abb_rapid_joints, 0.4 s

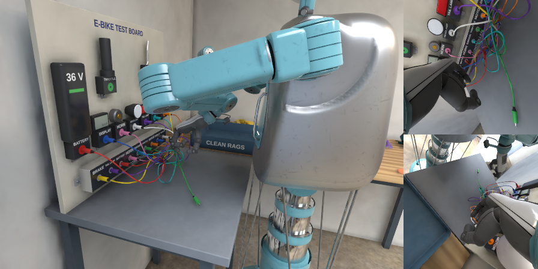R joints 50 53 -27 107 -96 103 118, 438 -313 241, 18 -29 -94, -13 94 -31, 12, tips 17 28 106, 17 66 108, 6 44 74. L joints 80 15 -106 123 35 -115 94, 372 90 137, 4 44 -90, -100 8 0, 12, tips 17 -28 106, 17 -66 108, 7 -44 74. Torso joints 338. Base. Camera 119 744 429, 27 -92 -30, -96 -29 4
T_ROB_R: MoveAbsJ [50.1,52.8,-27.3,107.1,-96.0,103.1,117.8], vmax, fine, tool0;
T_ROB_R: g_MoveTo 12.3;
T_ROB_R: Set_thumb [17.5,27.7,106.3];
T_ROB_R: Set_index [17.3,66.2,107.8];
T_ROB_R: Set_middle [5.8,43.9,74.2];
T_ROB_L: MoveAbsJ [79.9,14.6,-106.3,123.1,34.9,-114.8,94.1], vmax, fine, tool0;
T_ROB_L: g_MoveTo 12.1;
T_ROB_L: Set_thumb [17.3,-27.8,106.3];
T_ROB_L: Set_index [17.4,-66.3,107.9];
T_ROB_L: Set_middle [6.6,-43.6,74.4];
Set_torso [338.1];
Set_base [0.0,0.0,0.0];

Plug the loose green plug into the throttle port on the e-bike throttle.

T_ROB_R: MoveAbsJ [50.0,52.7,-27.3,107.1,-96.1,103.0,117.8], vmax, fine, tool0;
T_ROB_R: g_MoveTo 12.7;
T_ROB_R: Set_thumb [17.4,27.8,106.3];
T_ROB_R: Set_index [17.2,65.9,107.7];
T_ROB_R: Set_middle [5.7,44.0,74.5];
T_ROB_L: MoveAbsJ [82.4,11.2,-113.9,121.3,47.1,-115.1,119.2], vmax, fine, tool0;
T_ROB_L: Set_thumb [17.0,-27.8,106.2];
T_ROB_L: Set_index [17.6,-66.1,107.9];
T_ROB_L: Set_middle [6.6,-43.6,74.5];
